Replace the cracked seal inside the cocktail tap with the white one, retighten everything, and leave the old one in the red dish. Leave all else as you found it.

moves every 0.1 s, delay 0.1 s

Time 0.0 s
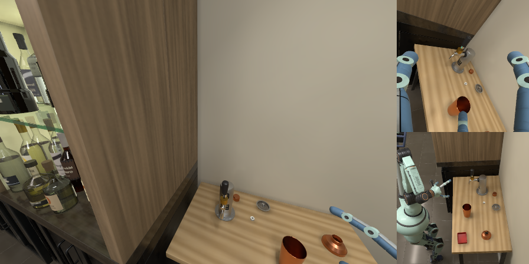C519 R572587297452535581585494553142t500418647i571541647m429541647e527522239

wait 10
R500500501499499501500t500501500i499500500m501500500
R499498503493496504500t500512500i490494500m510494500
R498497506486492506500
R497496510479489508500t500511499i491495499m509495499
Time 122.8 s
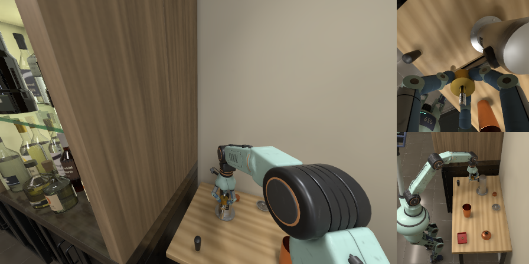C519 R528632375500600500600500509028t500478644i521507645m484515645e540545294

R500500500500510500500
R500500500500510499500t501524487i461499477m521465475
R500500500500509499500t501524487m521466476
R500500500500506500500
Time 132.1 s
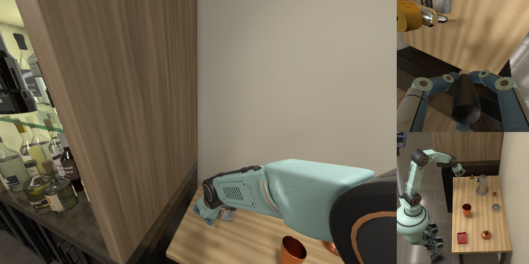C519 R506626359487590543448530420019t500485646i516510646m483510646e541525263

R533456527495482487500
R536462529487481486500
R536473529480482487500
R532486526476485490500
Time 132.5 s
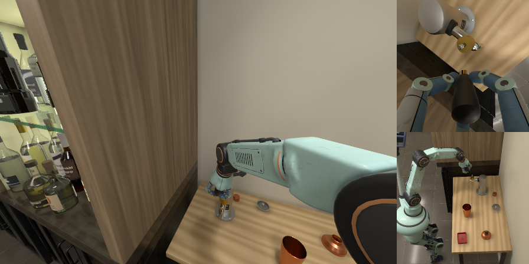C519 R522610370495597525477523405019t500485646i516510646m483510646e542529272

R522502518478488494500
R512512510484491497500
R505510503492496498500m520490489
R501504500
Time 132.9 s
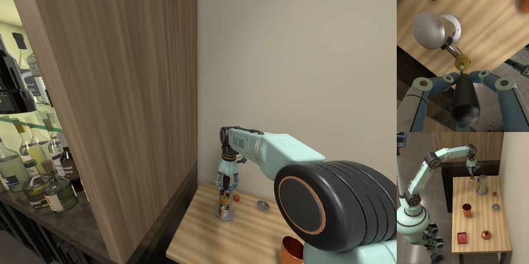C519 R529612374499600500491500400019t500485646i516510646m483510646e541540289

hold
hold
R499501504
R498500507
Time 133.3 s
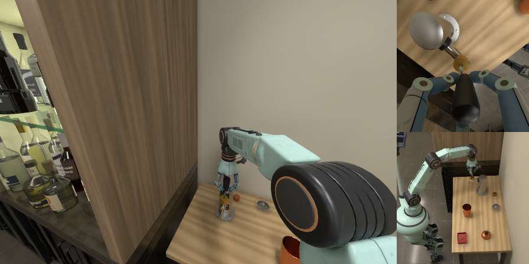C519 R529612375500600500491500400019t500485646i517510646m484510646e541541290

R498500505
hold
hold
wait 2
R500502500
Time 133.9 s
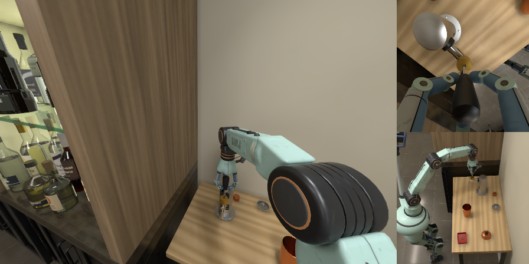C519 R528612376500600500491500400019t500485646i517510646m484510646e540542291

R500505500
R500506500
R500505500
R500505500
